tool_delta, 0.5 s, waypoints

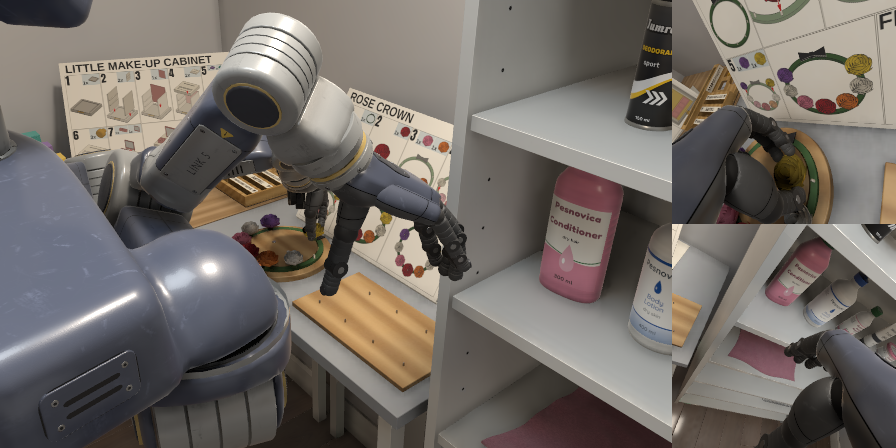R 50 341 536, 0 100 0, 92 0 39, 96, tips 15 -12 123, 21 106 124, 4 106 125, -13 107 122, -28 104 102. L -39 590 1081, 0 100 0, -17 0 -99, 34, tips 15 -20 124, 24 -68 125, 7 -70 125, -11 -42 56, -22 -41 51. Base. Camera 678, 0 48 88, 100 0 0

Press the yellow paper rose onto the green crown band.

R500500500t500500500 L500499521500500500485t501488498i500505499m500507498r500500500l501501501 B500500500
